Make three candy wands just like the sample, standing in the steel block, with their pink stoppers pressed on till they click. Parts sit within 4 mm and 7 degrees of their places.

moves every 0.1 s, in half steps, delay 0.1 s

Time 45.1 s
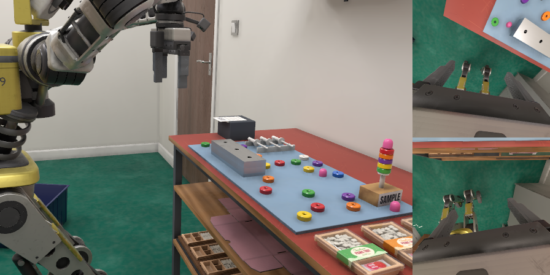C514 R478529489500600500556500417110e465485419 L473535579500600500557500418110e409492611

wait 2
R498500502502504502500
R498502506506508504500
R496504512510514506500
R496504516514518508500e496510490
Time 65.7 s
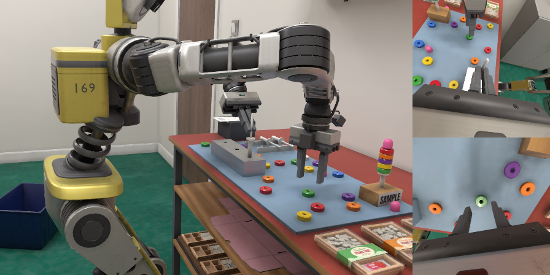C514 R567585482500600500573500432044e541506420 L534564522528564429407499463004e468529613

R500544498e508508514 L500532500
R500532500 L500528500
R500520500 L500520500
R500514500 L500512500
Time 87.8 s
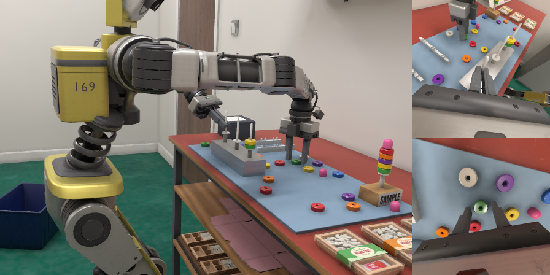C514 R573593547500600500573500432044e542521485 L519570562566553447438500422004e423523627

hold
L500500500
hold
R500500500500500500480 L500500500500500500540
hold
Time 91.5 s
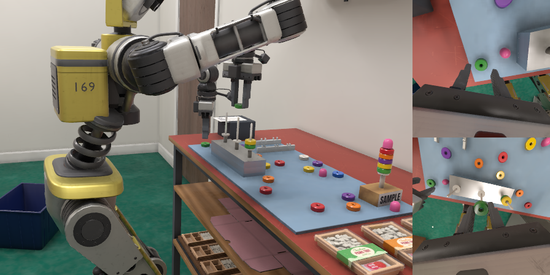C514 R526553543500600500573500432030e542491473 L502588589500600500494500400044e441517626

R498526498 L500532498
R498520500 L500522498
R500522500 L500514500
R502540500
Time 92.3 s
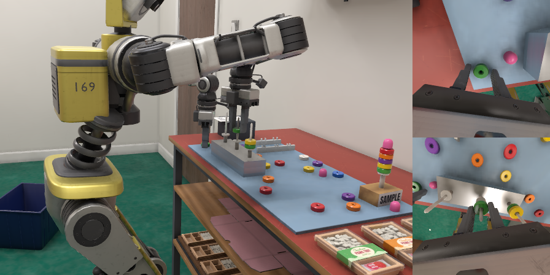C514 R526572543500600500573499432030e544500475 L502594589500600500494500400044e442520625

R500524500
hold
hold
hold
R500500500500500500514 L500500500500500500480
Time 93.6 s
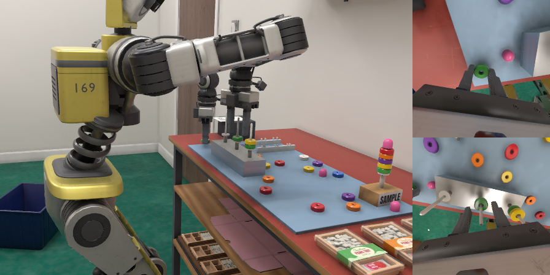C514 R526566543501600500575499434044e543496474 L502587589500600500494500400031e442516625

R530408493498482502500e494464480 L510432486
R550442489498482502500e500482478 L514434478
R572496483500482500500e509510474 L517436472
R584540478500482500500e515530474 L521442466
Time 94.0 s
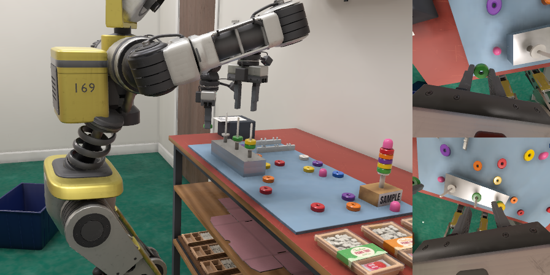C514 R534551541500600500583500445044e543493469 L504573585500600500494500400031e445511624

R586560478500482500500 L525446462
R582564480500482500500 L527446459
R582564480500482500500 L527448457
R582562478500482500500 L527448457
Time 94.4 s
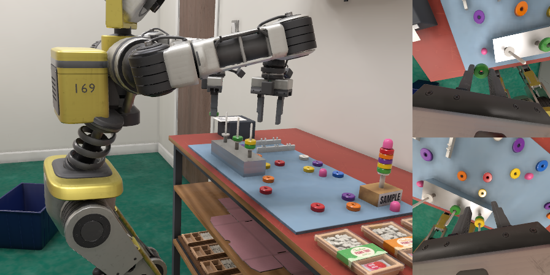C514 R552563536499600499590500457044e547502465 L510561577500600500494500400031e454505621

R582564478500482498500 L527448457e540464475
R578562480500482498500 L529450457
R574558483500482500500 L529456457
R564550485500484500500 L523474462
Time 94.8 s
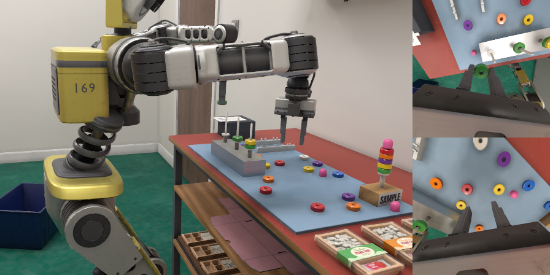C514 R570577532499600499595500469044e548511465 L516550568500600500494500400031e463498615

R550538487500488498500 L517496472
R532524493502492498500 L510506484
R514510498
hold
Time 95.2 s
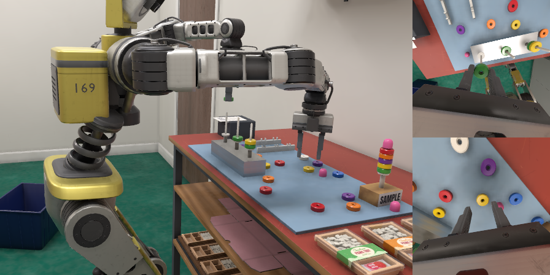C514 R579584529499600500597501477044e548516466 L519548562500600500494500400031e467498612

hold
hold
R500520500e500504506 L496524500
R502538502e498510512 L492542500
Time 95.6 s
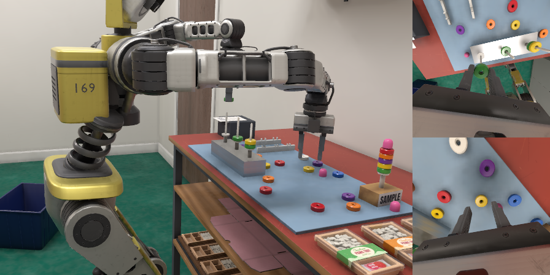C514 R579584529500600500597500477044e548516466 L519549562500600500494500400031e467499612

R500540502e498518510 L494540502
R500528500 L498526502
R500520500 L500520498
R500514500 L500522500
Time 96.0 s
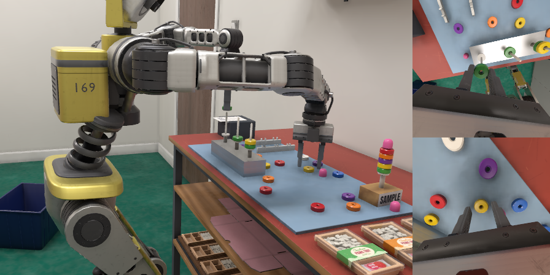C514 R579592529500600500597500477044e547519468 L518556563500600500494500400031e467502613

R500506502 L500540500
R500502500 L500560500
L500570500
L500566500
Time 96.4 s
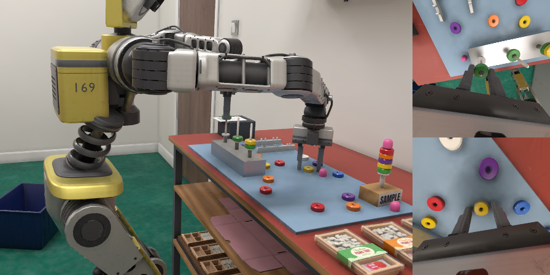C514 R579593530500600500597500477044e547519468 L518567563499600500494500400031e468508614

L500546500
L500524500
hold
L500502500
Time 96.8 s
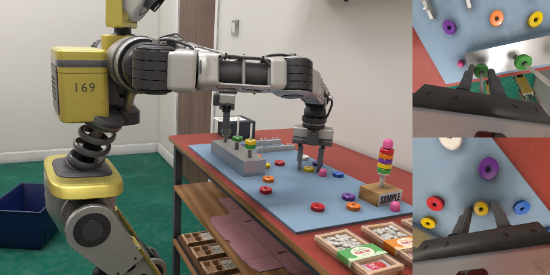C514 R579593529500600500597500477044e547519468 L518575562500600500494500400031e468511614

hold
hold
R500500500500500500480 L500500500500500500513
hold
hold
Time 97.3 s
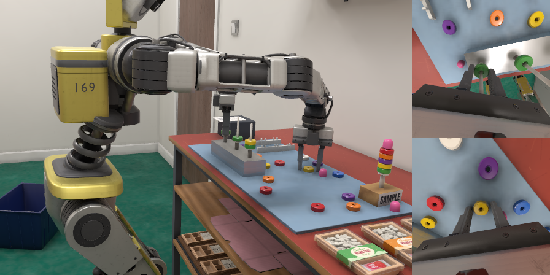C514 R579593529500600500597500477029e547519468 L518575563500600500494500400044e468511614

hold
R496490502500502500500 L500492500
R492472502 L500480500e498484500
R478452506500508500500 L500462500e496474500
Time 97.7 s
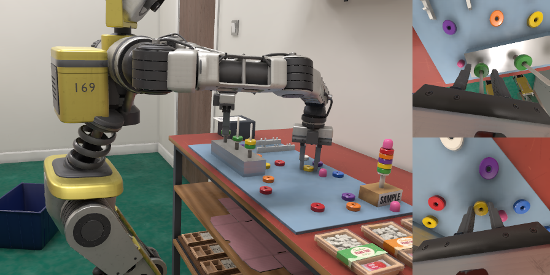C514 R578590530500600500597500476029e548518467 L518573563500600500494500400044e468510614

R456440513498514500500 L498448502
R438436517498518500500 L492440504
R430436517500520500500 L488436506
R426436519500522500500e496456498 L480438510
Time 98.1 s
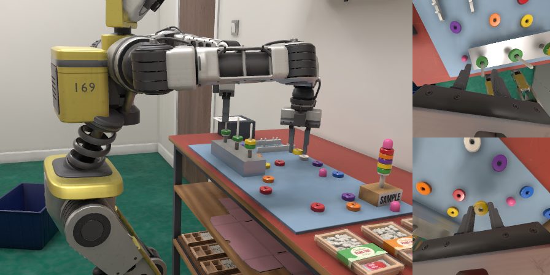C514 R567577533501600500593499464029e548510465 L516561563500600500494500400044e466504615

R426436519500522502500e494456504 L472444515
R424436519500522502500e492458508 L462452521
R424438519500520500500e490460510 L455464527
R424438521500520500500e486458518 L449476531
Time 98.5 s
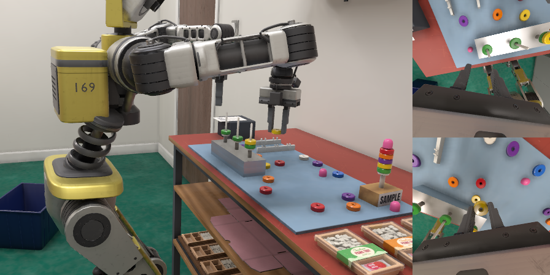C514 R550563537501600500586499449029e546500466 L509550568500600500494500400044e457500618

R424438521500522502500 L445486531
R424442521500522502500 L445492531
R426448519500520500500 L447494531
R434462517500516500500 L453494527
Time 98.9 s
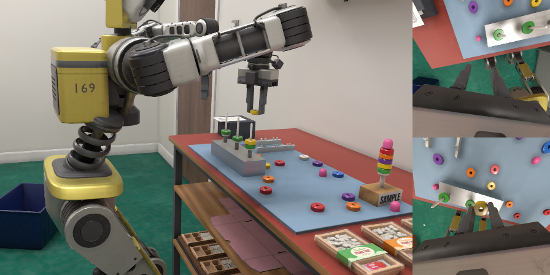C514 R534551542500600500577500436029e543492470 L497548574500600500494500400044e444501623

R448482513500512500500 L464496521
R468496509500508502500 L478498512
R486500504500504502500
hold
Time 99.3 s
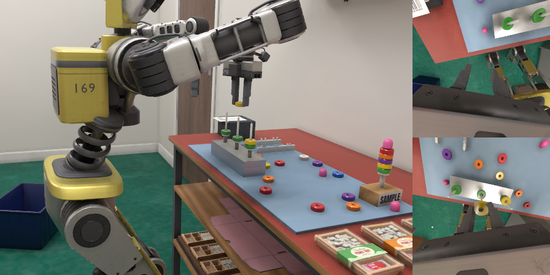C514 R526548544500600500573500431029e541490473 L491547577500600500494500400044e438502625

hold
L500500500500498500500
hold
hold
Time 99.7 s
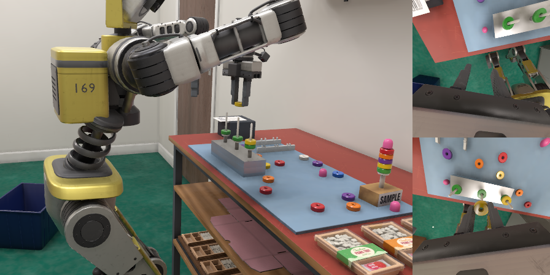C514 R526548544500600500573500431029e541490473 L492547577500600500495500400044e438502625

R498520496
R496538492
R498538494
R500526498e502504500
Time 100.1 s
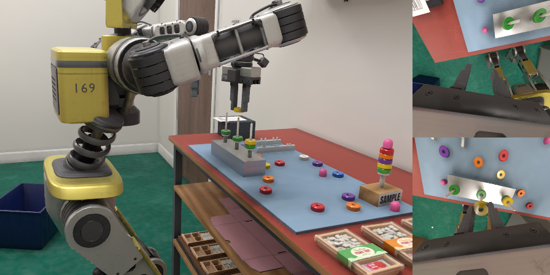C514 R526554543500600500573500431029e542493473 L492547577500600500495500400044e438502625

R500520500
R500520500
R500534500
R500548500
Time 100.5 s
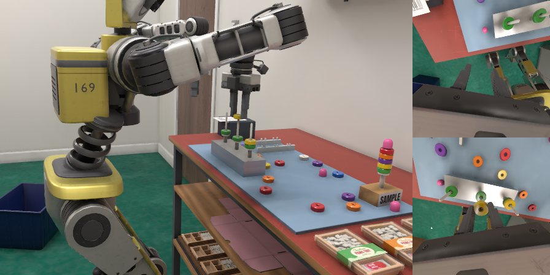C514 R526560543500600500573500431029e543494473 L492547577500600500495500400044e438502625

R500556500
R500554500
R500538500
R500520500
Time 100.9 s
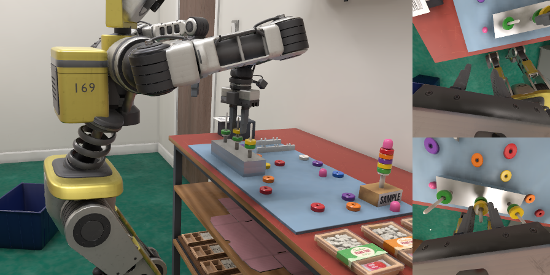C514 R526570543500600500573500431029e544500475 L492547577500600500495500400044e438502625

R500508498
hold
R500500500
hold
R500500500500500500515
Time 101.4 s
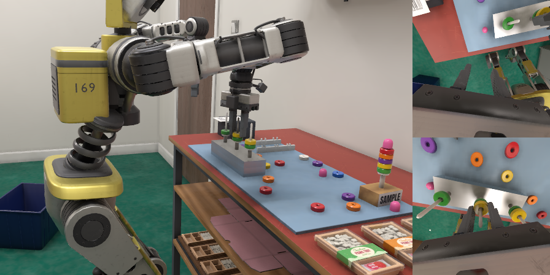C514 R526572542500600500573500431029e544501475 L492547577500600500495500400044e438502625

hold
hold
hold
R500496500
R500476500500502500500
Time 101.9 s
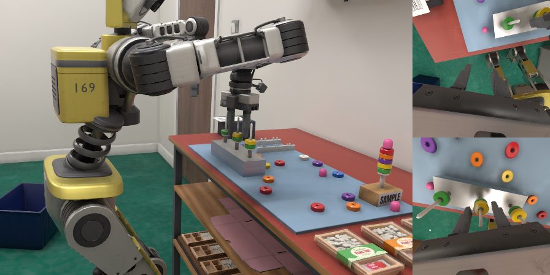C514 R526572542500600500573500431044e544500475 L492547577500600500495500400044e438502625

R500450500500506500500e494468494
R502424498500512500500
R504404498500516500500 L502502498
R510394492500518500500 L510502492
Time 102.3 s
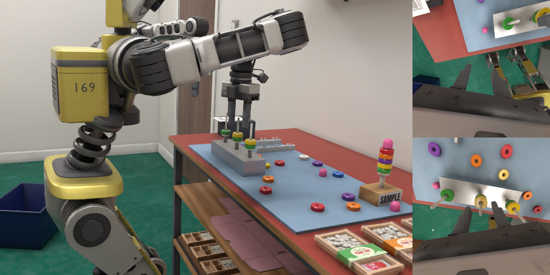C514 R526559542500600500568500427044e542492472 L492547577500600500495500400044e438502625

R518398484500520500500 L522504484
R535424463500520500500e493464458 L535506473e544486487
R553460447500520500500e503482442 L545508465
R567504435498520500500e513506434 L551506461
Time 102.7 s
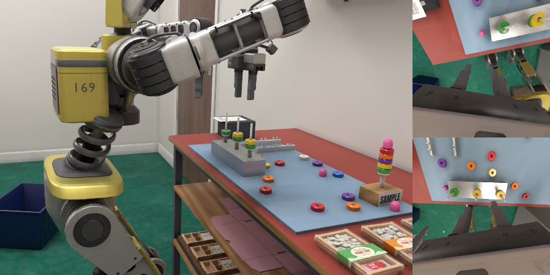C514 R532540537500600500557500418044e541485463 L497549573500600500495500400044e447500622

R571540433498518500500e517524432 L553508461
R571556431500518500500e515530432 L553508461
R569558431500520500500 L551508459
R569556431500520500500 L551508459
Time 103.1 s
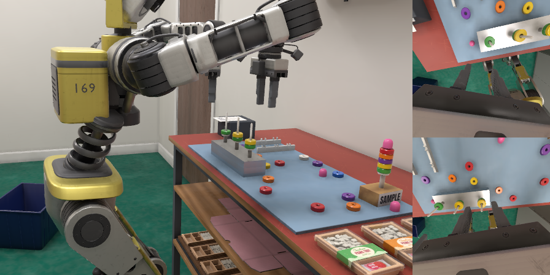C514 R547548522500600500544500410044e545491448 L509550565500600500495500400044e461498616

R571556433500520500500 L553508459
R571556433500520498500 L553508461
R571556431500520498500 L551508461
R569556431500520500500e497526458 L551508459
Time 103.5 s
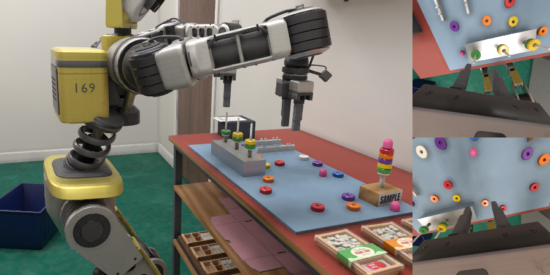C514 R564562505500600500529500404044e545499436 L521552555500600500495500400044e473499608

R569554431500520500500 L553508459
R571554431500520500500 L553508461
R571556433500518498500 L551510461500502498500
R567554435500518498500 L551510461
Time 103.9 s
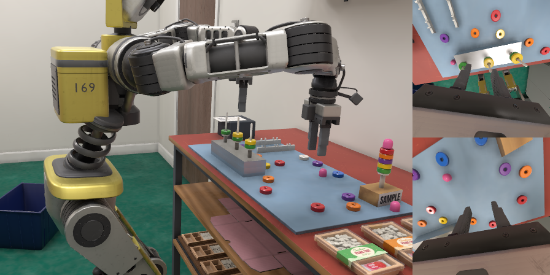C514 R577572492500600500516500401044e544506429 L531554547500600500495500400044e483500598

R561548439498518500500 L549514461e537502449
R549538451500514500500 L545526465
R535528465500510498500 L539538469500500500500
R520514482e500500500 L532550475
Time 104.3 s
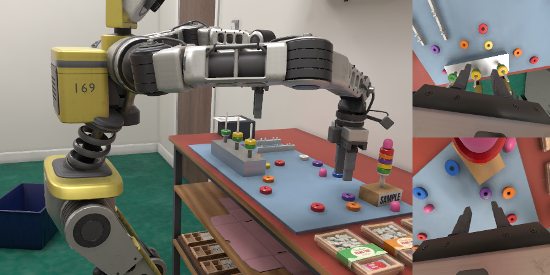C514 R589582480500600500504500400044e544511426 L542558539500600500494500400044e490503588

L524558482
L516562488
L512564492
L508564494
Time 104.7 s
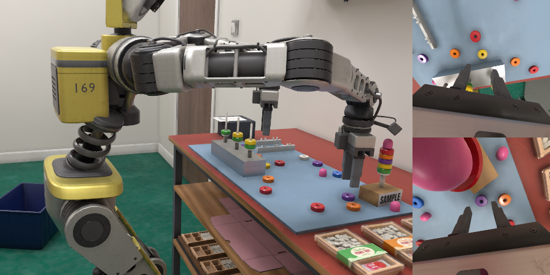C514 R591583479500600500503500400044e544510427 L546571535499600500494500400044e494510583

L504558498
L502546500
L500534498
L500518498
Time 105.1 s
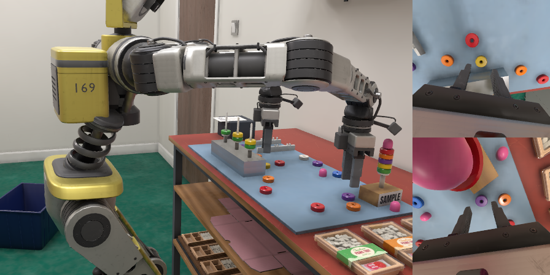C514 R591583479501600500503500400044e544510427 L547582535500600500494500400044e494516582

hold
hold
L500522502e502502498
L502540502
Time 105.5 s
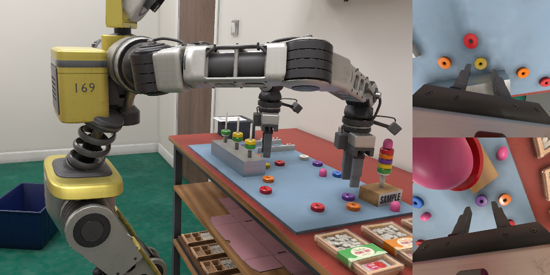C514 R591583479501600500503500400044e544510427 L547584535500600500494500400044e495517582

L502540500
L500532500
L500522500
L500514500
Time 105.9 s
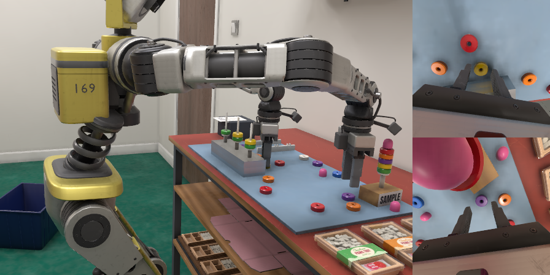C514 R591583479501600500503500400044e544510427 L547592535500600500494500400044e495520581

hold
hold
hold
L500500502500500500480
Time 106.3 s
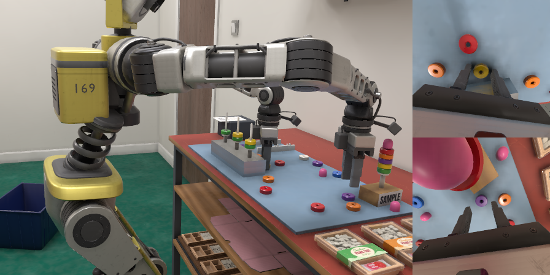C514 R591583479501600500503500400044e544510427 L547593535500600500494500400044e495521581

hold
hold
hold
L500488500
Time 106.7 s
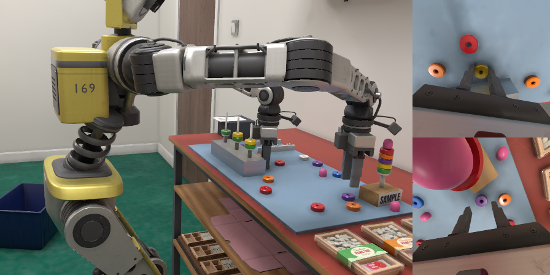C514 R591583479501600500503500400044e544510427 L547593535500600500494500400030e495521581

L500466500
L498440502
L494418506
L488404512e488444520
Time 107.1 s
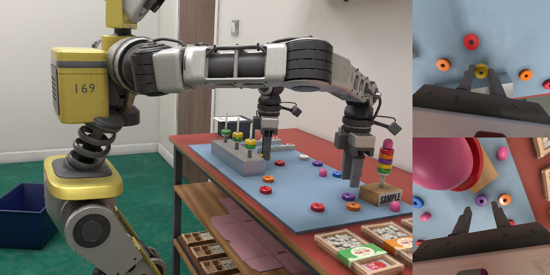C514 R591583479501600500503500400044e544510427 L547582536500600500494500400030e494515584

L480400520e481438528
L469404531
L457416543
L445430553
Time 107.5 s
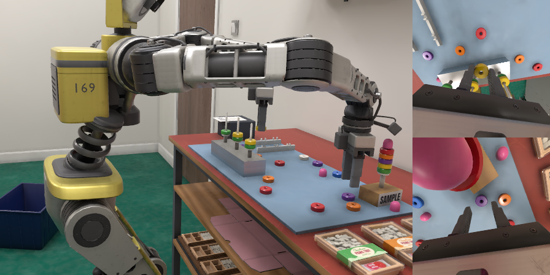C514 R591583479500600500503500400044e544510427 L540561542500600500494500400030e488503592

L435446563
L429460567
L431468567e429484565
L441476559e435486553
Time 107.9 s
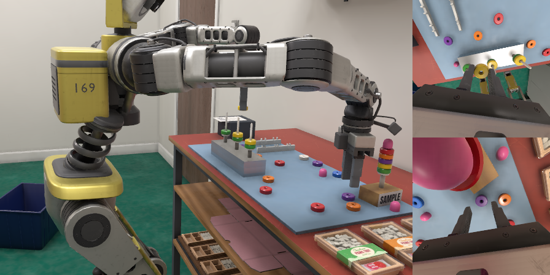C514 R591583479500600500503500400044e544510427 L526551556501600500494500400030e474499607

L455482545
L471490529
hold
L498500502
